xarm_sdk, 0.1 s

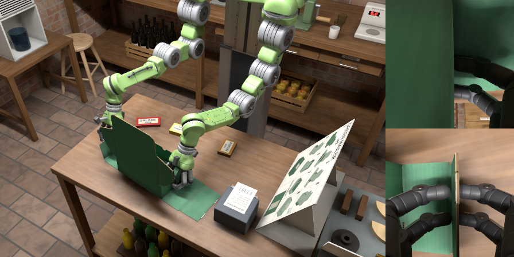R 679 -206 49, 38 9 -92, -7 -99 -13, 6, tips 19 -7 131, 18 15 131, -18 15 131, -18 -5 131. L 686 111 10, 45 -5 -89, 11 99 0, 0, tips 18 10 129, 18 -5 129, -18 -7 129, -18 8 129. Base. Camera 1350 647 1071, -61 -41 -67, -55 83 -1
right.set_servo_cartesian([678.9, -206.4, 48.8, -172.2, -21.8, -7.0])
right.set_gripper_position(40)
right.move_thumb(18.6, -6.7, 130.6)
right.move_index(18.4, 15.2, 131.0)
right.move_middle(-18.4, 14.5, 130.6)
right.move_ring(-18.4, -5.3, 130.7)
left.set_servo_cartesian([685.7, 110.8, 9.7, -179.8, 26.8, 173.6])
left.set_gripper_position(0)
left.move_thumb(18.2, 9.6, 129.3)
left.move_index(18.4, -5.0, 129.3)
left.move_middle(-18.4, -7.2, 128.8)
left.move_ring(-18.4, 7.9, 129.5)
base.move(0.0, 0.0, 0.0)

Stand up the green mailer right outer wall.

right.set_servo_cartesian([679.9, -206.0, 47.8, -172.3, -21.7, -7.0])
right.set_gripper_position(4)
right.move_thumb(18.6, -4.1, 128.1)
right.move_index(18.4, 7.2, 126.9)
right.move_middle(-18.4, 7.0, 127.1)
right.move_ring(-18.4, 0.7, 126.2)
left.set_servo_cartesian([683.8, 110.4, -3.1, -180.0, 25.8, 173.1])
left.move_thumb(18.3, 2.3, 125.3)
left.move_index(18.4, 7.1, 122.2)
left.move_middle(-18.4, 7.0, 121.1)
left.move_ring(-18.4, -6.6, 121.1)
